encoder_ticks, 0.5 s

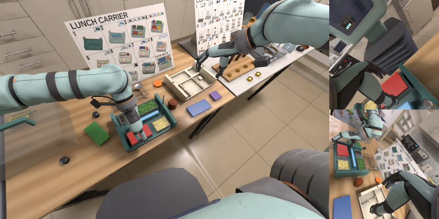R joints 121 106 -106 125 126 -52 1, 451 -282 212, 0 0 -100, 67 74 0, 56, tips 12 5 105, 18 73 106, 3 73 105. L joints 90 37 -79 104 144 -89 -55, 350 6 71, 0 2 -100, 94 34 1, 57, tips 13 -4 105, 18 -74 105, 4 -74 105. Torso joints 169. Base. Camera 182 -25 506, 47 -19 -86, -28 -96 6
3423,3256,839,3469,3477,1457,2063,56,12,5,105,18,73,106,3,73,105,3073,2472,1147,3229,3691,1033,1420,57,13,-4,105,18,-74,105,4,-74,105,169,0,0,2048

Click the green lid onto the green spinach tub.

3423,3256,839,3468,3477,1457,2062,55,12,5,105,17,73,106,3,73,105,3052,2659,1182,3396,3632,1168,1553,57,13,-5,105,18,-73,105,4,-74,105,169,0,0,2048
